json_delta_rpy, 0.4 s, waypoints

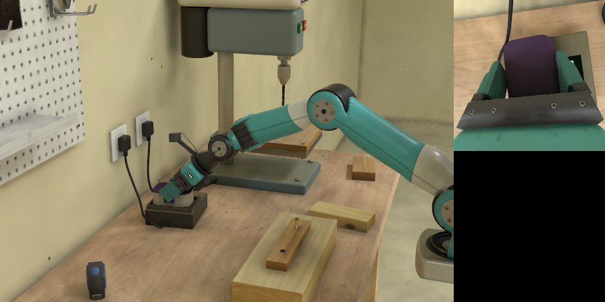R 945 -189 90, 74 9 -67, 10 -99 -3, 73. Camera 267 1291 741, 32 -89 -32, -94 -33 0

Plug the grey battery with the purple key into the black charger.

{"arm": {"position": {"x": -0.7, "y": 1.0, "z": -1.7}, "rotation": {"roll": -0.3, "pitch": -0.1, "yaw": 0.1}, "grip": 0.67}}
